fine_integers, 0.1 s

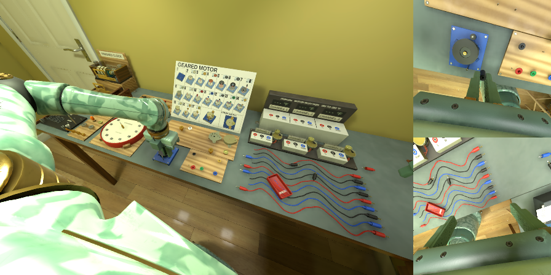R 519 -355 232, 0 0 -100, 0 -100 0, 110. L 354 337 72, 0 0 -100, 17 -98 0, 11. Base. Camera 148 39 529, 58 33 -74, 49 -87 0
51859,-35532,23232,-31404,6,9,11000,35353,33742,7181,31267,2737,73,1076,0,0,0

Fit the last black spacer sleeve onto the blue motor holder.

51872,-35545,23224,-31413,6,0,11000,34173,36497,6739,31328,2753,45,0,6,2,2
